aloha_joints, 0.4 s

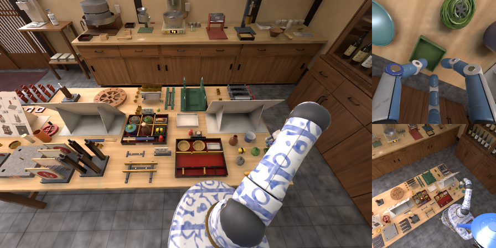R joints 43 59 -3 77 3 45 -43, 455 -393 51, -1 0 -100, 100 -6 -1, 31, tips 0 -23 147, 20 12 147, -20 12 146. Torso joints 585. Base. Camera 17 148 825, 63 -2 -77, -3 -100 0
[0.750, 1.028, -0.050, 1.340, 0.054, 0.784, -0.754, 0.21, 0.000, -0.023, 0.147, 0.020, 0.012, 0.147, -0.020, 0.012, 0.146, 0.585, 0.000, 0.000, 0.000]

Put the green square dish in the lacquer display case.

[0.746, 1.038, -0.050, 1.347, 0.054, 0.759, -0.751, 0.22, 0.000, -0.022, 0.147, 0.020, 0.011, 0.146, -0.020, 0.012, 0.146, 0.586, 0.000, 0.000, 0.000]
